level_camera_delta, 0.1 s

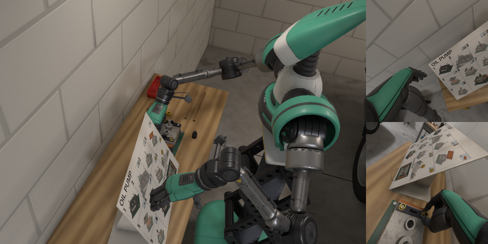R 0 1044 1076, 1 100 0, -45 1 -89, 0, tips 13 36 124, 18 58 125, 7 43 67, -9 40 60, -21 39 55. L 68 790 554, 0 100 0, 100 0 -9, 96, tips 15 12 123, 21 -106 124, 4 -106 125, -13 -107 122, -28 -104 102. Base. Camera 1132, 7 67 74, 99 -11 0

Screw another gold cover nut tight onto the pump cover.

R501501499500560500500t504518493i501484494m500500498r500500498l500500498 L500500499 B500500500
